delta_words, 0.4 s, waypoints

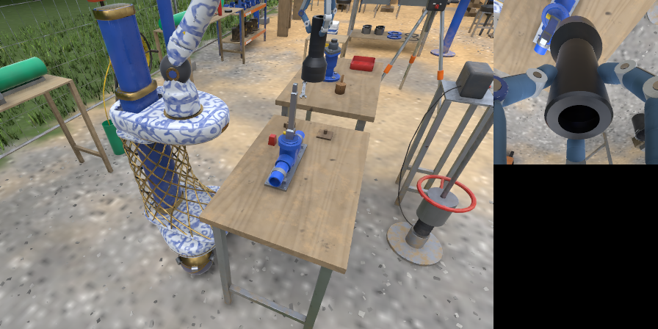R 216 210 900, 1 100 0, 93 -1 -38, 42, tips 0 -27 146, 26 15 146, -25 15 146. Base. Camera 1433, -1 64 77, 100 2 0

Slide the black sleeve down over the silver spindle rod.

R left 56 up 8 near 18 tipaway 0 close 15t500527487i468480480m531480480 B500500500
